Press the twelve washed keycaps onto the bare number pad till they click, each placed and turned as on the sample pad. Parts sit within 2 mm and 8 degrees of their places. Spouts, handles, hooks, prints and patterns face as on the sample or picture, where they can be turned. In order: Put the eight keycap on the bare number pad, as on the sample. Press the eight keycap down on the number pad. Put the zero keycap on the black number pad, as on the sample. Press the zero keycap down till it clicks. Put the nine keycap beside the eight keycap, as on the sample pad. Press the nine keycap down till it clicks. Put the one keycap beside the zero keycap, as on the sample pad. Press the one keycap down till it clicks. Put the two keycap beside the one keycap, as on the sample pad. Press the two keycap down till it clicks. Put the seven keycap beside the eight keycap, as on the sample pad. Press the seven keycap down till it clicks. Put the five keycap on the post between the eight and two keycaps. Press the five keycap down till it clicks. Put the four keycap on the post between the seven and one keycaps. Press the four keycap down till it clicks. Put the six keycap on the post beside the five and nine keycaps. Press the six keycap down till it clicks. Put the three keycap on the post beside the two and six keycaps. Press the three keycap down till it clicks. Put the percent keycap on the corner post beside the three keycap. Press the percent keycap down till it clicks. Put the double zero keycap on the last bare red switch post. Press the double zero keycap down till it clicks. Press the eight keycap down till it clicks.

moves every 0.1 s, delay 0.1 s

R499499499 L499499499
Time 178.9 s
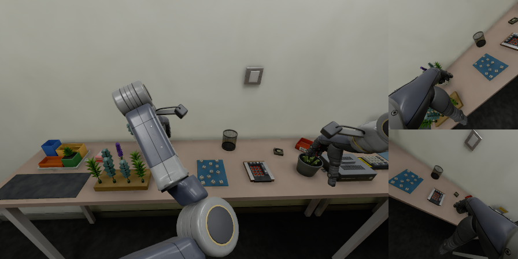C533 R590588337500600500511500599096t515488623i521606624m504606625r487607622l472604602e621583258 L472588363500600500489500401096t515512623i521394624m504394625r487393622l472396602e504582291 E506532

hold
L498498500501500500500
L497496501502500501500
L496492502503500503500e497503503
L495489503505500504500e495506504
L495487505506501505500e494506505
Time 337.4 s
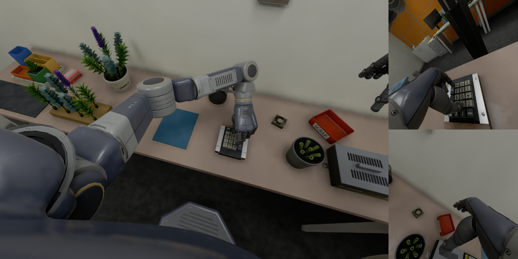C560 R609577323500600500530500596096t515488623i521606624m504606625r487607622l472604602e624573240 L539640323501599486492514599031t513486626i515425626m506457574r490460566l478461559e473586324 E517559

L502471506503487500500t502496499
L504470511506482501500t503494499e484487508
L505472514507479502500t503494499e485484509
L506476514507480502500t501497499
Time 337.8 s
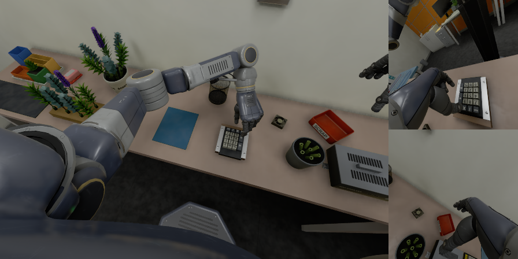C560 R609577323500600500530500596096t515488623i521606624m504606625r487607622l472604602e625573239 L541628328502600493471508596028t515484625i515425626m506457574r490460566l478461559e468582327 E517559

L505484511505484501500
L503490506504490501500
L501495502502495501500
L499498500
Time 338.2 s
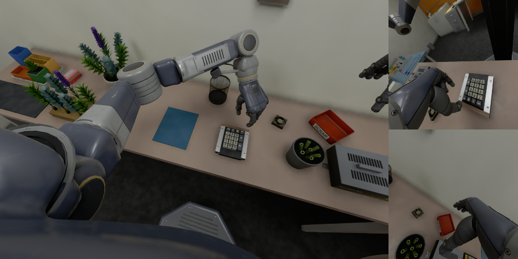C560 R609577323500600500530500596096t515488623i521606624m504606625r487607622l472604602e625573239 L543622332500600500452500588026t515482624i515425626m506457574r490460566l478461559e463578328 E517559

hold
hold
hold
hold
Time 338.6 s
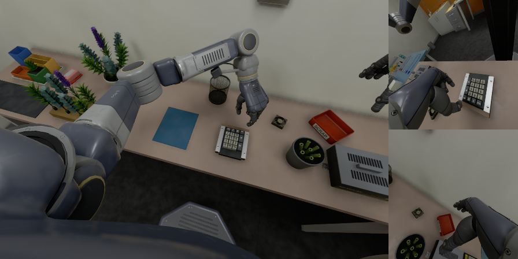C560 R609577323500600500530500596096t515488623i521606624m504606625r487607622l472604602e625573239 L543622333500600500451500587026t515482624i515425626m506457574r490460566l478461559e463578329 E517559

hold
hold
hold
hold
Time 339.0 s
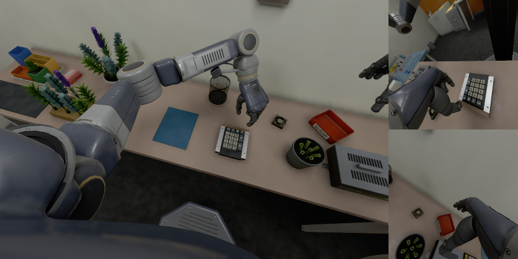C560 R609577323500600500530500596096t515488623i521606624m504606625r487607622l472604602e625573239 L543622333500600500452500587026t515482624i515425626m506457574r490460566l478461559e463578329 E517559

done
